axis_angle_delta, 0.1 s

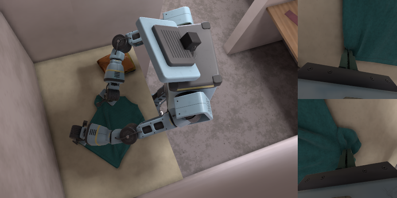R 441 -7 28, 28 -23 -93, 70 -61 36, 3. L 590 256 15, 0 0 -100, -76 65 1, 3. Base. Camera 381 623 1670, -13 -35 -93, -99 10 11

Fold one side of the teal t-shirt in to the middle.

right position: 0.0 0.0 0.0; rotation: -0.75 -0.66 0.05 0.1; gripper: 0.0
left position: 0.5 0.2 0.3; rotation: 0.43 -0.90 0.03 0.1; gripper: 0.1
base: 0.0 0.0 0.0
